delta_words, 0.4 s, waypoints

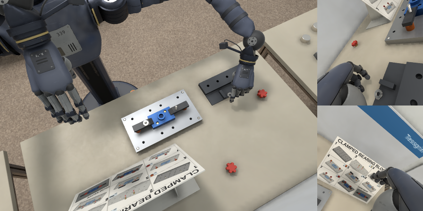R -213 421 223, 0 100 0, 36 0 -93, 96, tips 15 -12 123, 21 106 124, 4 106 125, -13 107 122, -28 104 102. L 275 789 413, -2 100 -6, 23 6 97, 49, tips 15 -3 124, 15 -90 124, 6 -43 74, -10 -41 66, -21 -39 59. Base. Camera 825, -5 91 41, 100 5 0

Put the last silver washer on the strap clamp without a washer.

R right 0 L left 1 down 20 near 1 close 26t501481482i501519483m500500500r500500500l500500500 B500500500
